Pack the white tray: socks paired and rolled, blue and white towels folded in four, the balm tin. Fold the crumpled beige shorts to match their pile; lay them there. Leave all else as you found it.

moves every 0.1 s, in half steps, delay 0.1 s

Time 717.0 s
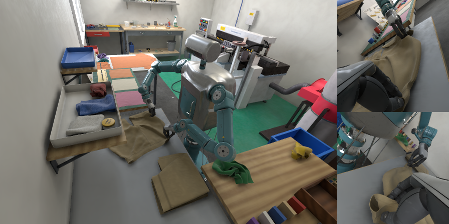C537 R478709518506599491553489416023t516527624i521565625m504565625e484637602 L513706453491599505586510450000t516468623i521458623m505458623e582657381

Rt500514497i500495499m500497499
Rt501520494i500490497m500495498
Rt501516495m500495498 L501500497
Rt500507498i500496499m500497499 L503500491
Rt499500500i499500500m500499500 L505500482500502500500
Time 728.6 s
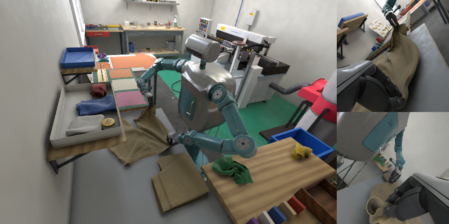C537 R477691522524586455541449424000t515539625i522552626m503547626e491633611 L518704432483598514576522439000t516468623i521458623m505458623e597634371

R499496503486502493500 L503498486
R501498502491500494500 L502498492501502502500
R500500500 L501500497
R500500500500500500500
hold
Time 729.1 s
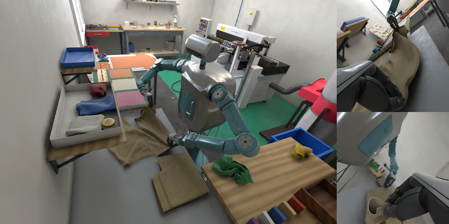C537 R477690522527582449539442428000t515539625i522552626m503547626e492634611 L518703430481597515574524437000t516468623i521458623m505458623e597632371

hold
hold
hold
hold
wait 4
R499506498504496502500 L501500497
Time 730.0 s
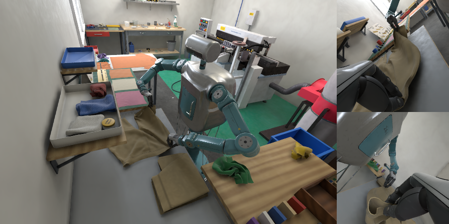C537 R477690522527582449539443428000t515539625i522552626m503547626e492634611 L518703430481597515574524437000t516468623i521458623m505458623e597632371

R499514498506490506500 L502500496
R501522497509486506500 L501500494499500498500
R501526497510482508500 L503500493
R499528496511480509500 L503500493
R499530496514480510500 L503500493499500498500
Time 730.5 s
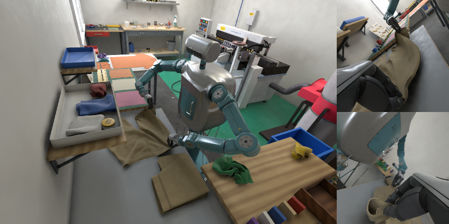C537 R477695522528586458550450430000t515539625i522552626m503547626e489637608 L518703429482597515574523437000t516468623i521458623m505458623e598631371

R502532496515480512500 L503500493
R501532497513478513500 L504500492499500498500
R501530497511480509500 L503500493499500498500
R501528497513482508500 L503500493
R501524497510484508500e482502476 L501500494499500498500
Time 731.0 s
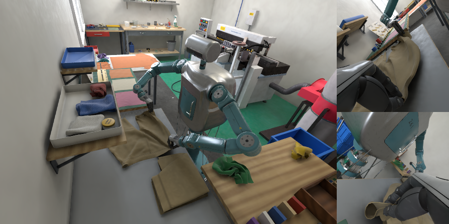C537 R477704522525594475568465436000t515539625i522552626m503547626e483641599 L519704427484598514575521437000t516468623i521458623m505458623e599630371

R501518497507488507500 L502500496
R499510498505494504500 L501498497
hold
R500500500
L500500500
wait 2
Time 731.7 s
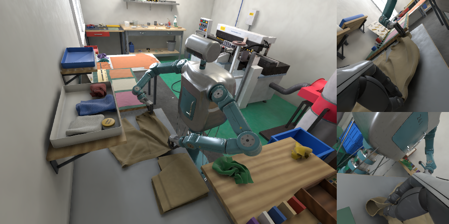C537 R477707522524595480573469439000t515539625i522552626m503547626e481641597 L519703427484598513575521437000t516468623i521458623m505458623e599629371

Rt503531485i497481490m502492494
Rt501513494i498498498m501505499
Rt500491499i499513500m500515501
Rt500481500i499517500m500518500
Rt500478500i500518499m501514499
Rt500487500i500510499m501512499
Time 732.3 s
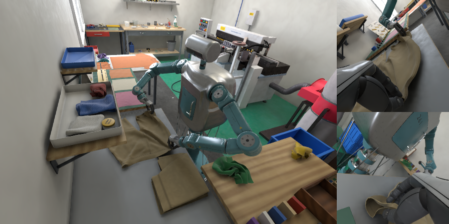C537 R477707522524595480573469439026t515526624i521568626m503565625e481641597 L519703427484598514575521437000t516468623i521458623m505458623e599629371

Rt500496500i500503500m501507500
Rt500501500
hold
Rt500501500
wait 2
R502492499501502502500
R503476498503506505500
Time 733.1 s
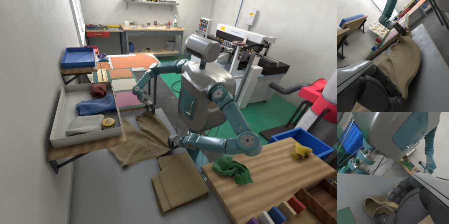C537 R477707522524595480573469439034t515522624i521572626m504572625e481640597 L519703427484598514575521437000t516468623i521458623m505458623e599629371

R502466496506508506500
R502466496506508506500
R502470499506514506500
R503474501506524506500
R504474499505532504500
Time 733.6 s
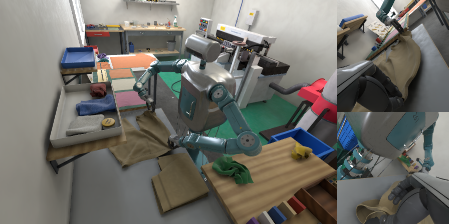C537 R477699521517597483567477430034t515522624i521572626m504572625e483635603 L519703427484598514575521437000t516468623i521458623m505458623e599629371

R506476501505534504500
R507478503507534503500
R507480503507534503500
R509482503505534504500
R509484503505534504500
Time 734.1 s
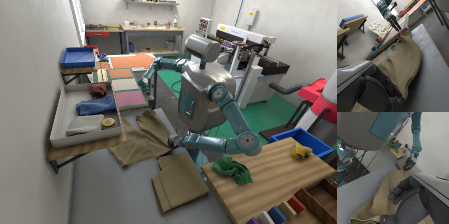C537 R478693522508599485543483411034t515522624i521572626m504572625e490628611 L519703427484598514575521437000t516468623i521458623m505458623e599629371

R507488503504526502500
hold
R500498500500504500500
R500500500
hold
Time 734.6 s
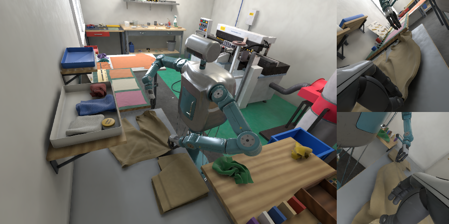C537 R479691522504599487529486405034t515522624i521572626m504572625e493626614 L519703427484598514575521437000t516468623i521458623m505458623e599629371

hold
R508506512502514499500
R514512524504532499500
R517514529504538499500
R518516527503538501500
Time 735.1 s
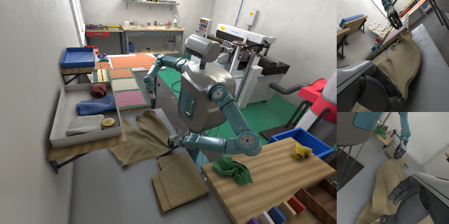C537 R481693526503599488514488402034t515522624i521572626m504572625e498623618 L519703427484598514575521437000t516468623i521458623m505458623e599629371

R514518522503538501500
R512520518504540499500
R510522515504540499500
R509524513504538499500
R506524508503538501500
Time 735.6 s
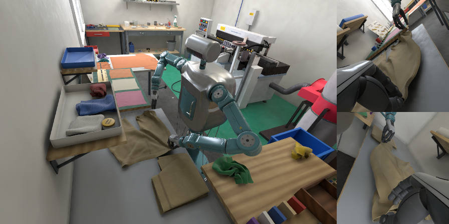C537 R484698531499600491479491403034t515522624i521572626m504572625e504621622 L519703427484598514575521437000t516468623i521458623m505458623e599629371

R502524506503536501500
R500524500501524502500
R499528498
R499532498
R498536497
